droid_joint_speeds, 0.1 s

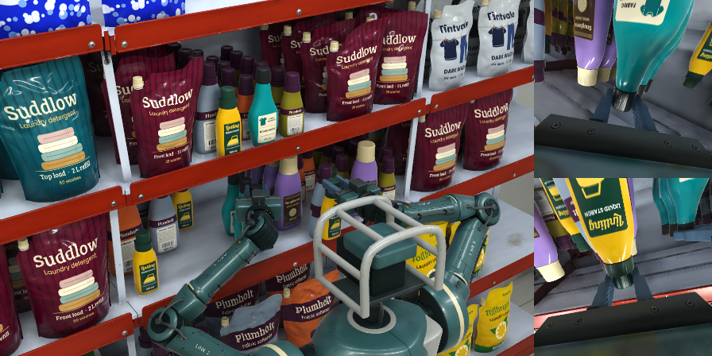R joints 134 60 -83 141 51 -87 81, 408 -196 1248, 100 0 0, 0 100 0, 31. L joints 86 19 -52 113 25 -71 53, 520 -34 1225, 87 -50 0, 50 87 -1, 33. Torso joints 285. Base. Camera -830 854 2121, 73 -50 -47, -56 -83 0

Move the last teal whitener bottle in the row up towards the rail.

[0.00, -0.01, 0.00, 0.00, 0.00, -0.01, 0.00, 1.00, -0.02, 0.01, -0.01, 0.00, -0.03, 0.05, -0.01, 0.51, 0.000, 0.000, 0.000, 0.00]
